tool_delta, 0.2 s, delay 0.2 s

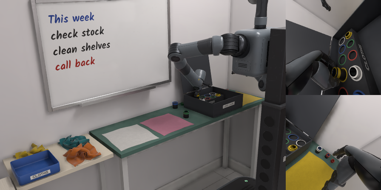R 718 544 2130, 0 100 0, -58 0 81, 96, tips 17 -13 122, 29 106 123, 6 107 125, -18 107 121. L 363 649 1997, -28 93 26, -41 12 -90, 17, tips 17 -23 123, 26 -69 125, 6 -45 64, -14 -43 56. Base. Camera 740, -1 30 95, 100 5 0

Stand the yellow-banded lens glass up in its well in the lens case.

R500500500 L502501504500500500485t503486497i499514496m500500501r500500500 B500500500
